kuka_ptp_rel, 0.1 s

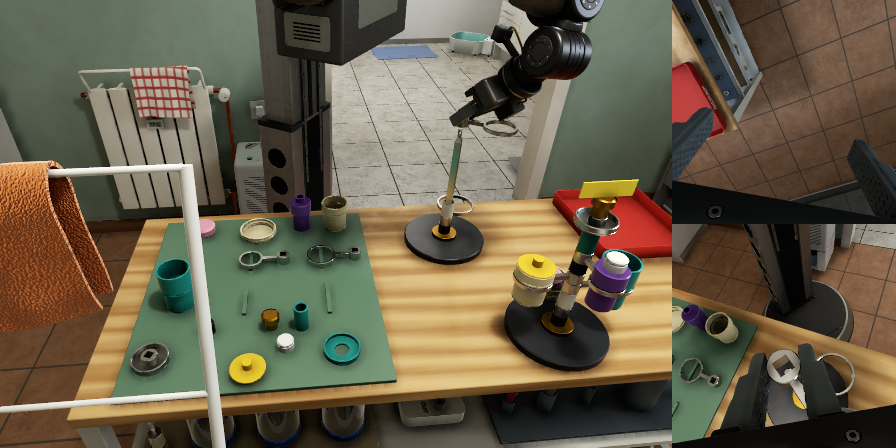R joints 111 30 -128 91 -75 62 164, 429 -252 291, -65 28 -71, 40 92 0, 25. L joints 129 25 -127 91 -72 35 150, 563 264 393, 0 0 -100, 0 100 0, 110. Torso joints 814. Base. Camera 636 -1102 647, -40 71 -58, 87 49 0

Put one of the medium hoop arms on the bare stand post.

R: PTP_REL {A1 -1.05, A2 0.09, A3 0.16, A4 -0.18, A5 0.47, A6 -0.84, A7 0.13}
R: GRIP(0.0)
L: PTP_REL {A1 0.01, A2 0.05, A3 -0.01, A4 0.03, A5 0.01, A6 -0.01, A7 -0.01}
